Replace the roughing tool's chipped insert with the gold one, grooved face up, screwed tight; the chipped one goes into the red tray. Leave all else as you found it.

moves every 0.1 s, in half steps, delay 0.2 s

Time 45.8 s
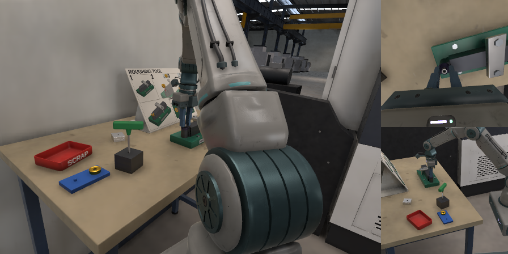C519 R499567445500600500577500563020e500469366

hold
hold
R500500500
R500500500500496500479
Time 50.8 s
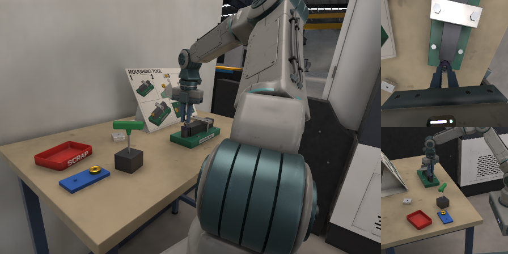C519 R498563445500600501593501464012e541477372

R392496504528510510500
R379506506523510512500
R377510501513512511500
R379514500504512508500
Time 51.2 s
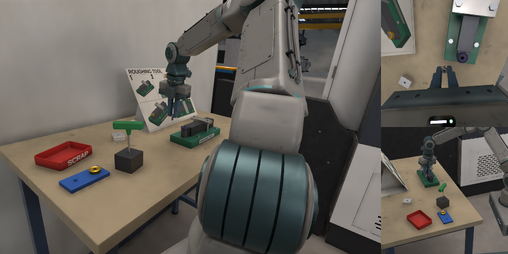C519 R483559446496599516591510460012e534471369

R378518497496510505500
R381522494487510502500
R386526494479512495500
R397532491474510491500
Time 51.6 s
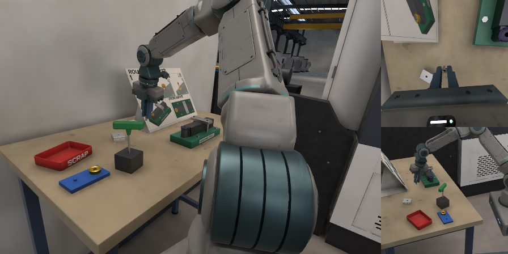C519 R457562446492598521587517454012e520475374

R413538493474508489500
R447542494481506493500
R478540496
R496524499498500499500
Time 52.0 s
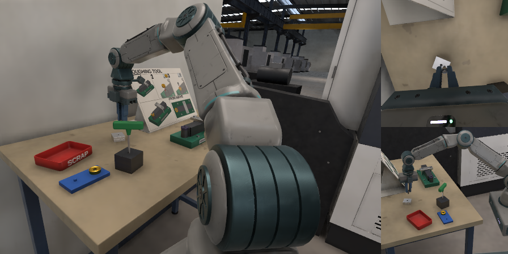C519 R435568444498600504584504445012e500490383

hold
hold
hold
hold
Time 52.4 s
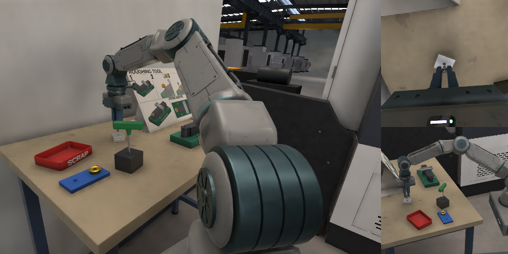C519 R432574444500600500583500444012e495495385

hold
R500502500
R501506503
R503510503
R503510503
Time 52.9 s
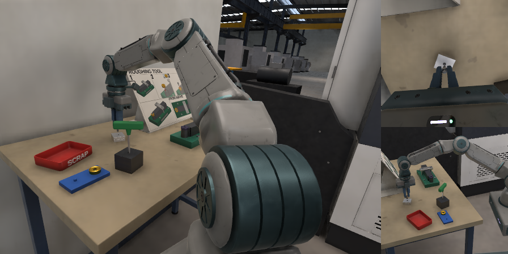C519 R432574444500600500583500445012e495495385

R501510503
R500508500
R498506499e505506504
R499506497
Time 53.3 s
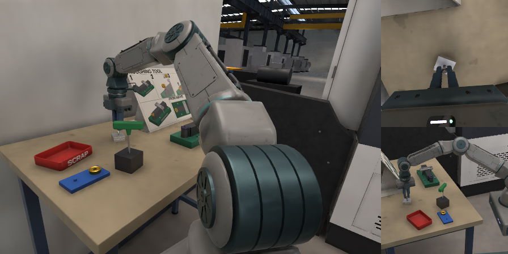C519 R433576445500600500583500445012e495496386

R501508498
R500510500
R500510500
R500512500
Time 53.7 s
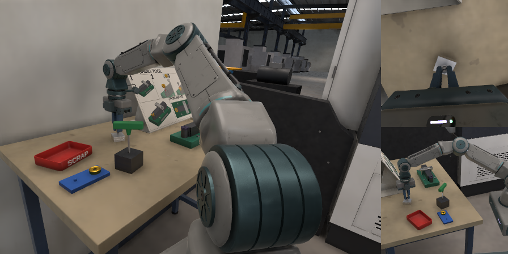C519 R433578444500600500583500445012e496497386

R500512500
R500510500
R500508500
R500500500
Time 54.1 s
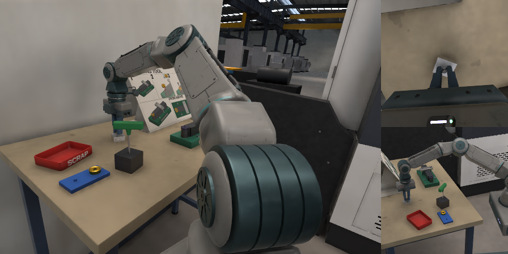C519 R433580444500600500583500445012e496498387

hold
hold
hold
hold
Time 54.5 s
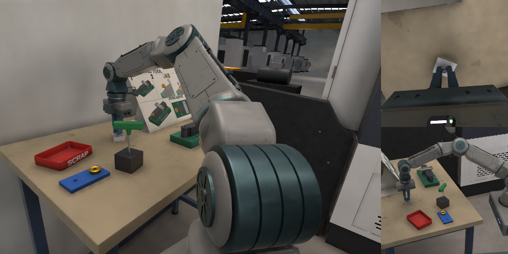C519 R433580444500600500583500445012e496498387

hold
R500500500500500500534
hold
hold
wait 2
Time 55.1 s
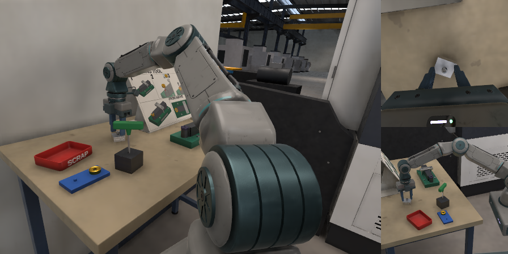C519 R433580444500600500583500445046e496498387

R502484501
R506460500502500501500
R531444502518502504500
R564442504536502506500
